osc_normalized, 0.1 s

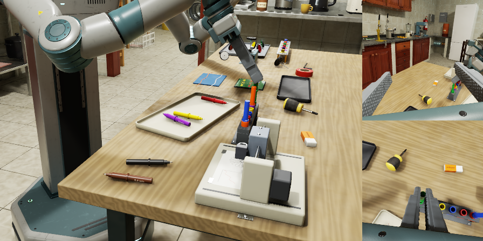R 675 218 117, 41 39 -82, 69 -72 0, 10. L 454 498 297, 93 -37 -7, -35 -92 19, 128. Camera 1251 -440 348, -74 55 -38, 59 81 3

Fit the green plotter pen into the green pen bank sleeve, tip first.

[0.000, -0.001, -0.006, 0.000, 0.000, 0.000, 0.99, 0.000, 0.000, 0.000, 0.000, 0.000, 0.000, -1.00]
